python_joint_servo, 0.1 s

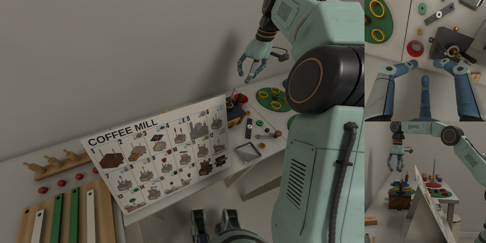R joints 8 29 52 2 89 -109, 570 -77 207, 0 0 -100, -20 98 0, 38, tips 0 -26 146, 24 14 147, -24 14 147. Torso joints 195. Camera 52 209 557, 61 0 -79, -1 -100 0
arm.servo_j([0.142, 0.504, 0.899, 0.027, 1.558, -1.907])
arm.gripper.move(0.038)
arm.move_thumb(0.000, -0.026, 0.146)
arm.move_index(0.024, 0.014, 0.147)
arm.move_middle(-0.024, 0.014, 0.147)
torso.move(0.195)

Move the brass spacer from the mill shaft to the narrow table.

arm.servo_j([0.099, 0.406, 0.965, 0.019, 1.592, -1.741])
arm.gripper.move(0.030)
arm.move_thumb(0.000, -0.023, 0.146)
arm.move_index(0.019, 0.011, 0.146)
arm.move_middle(-0.019, 0.011, 0.146)
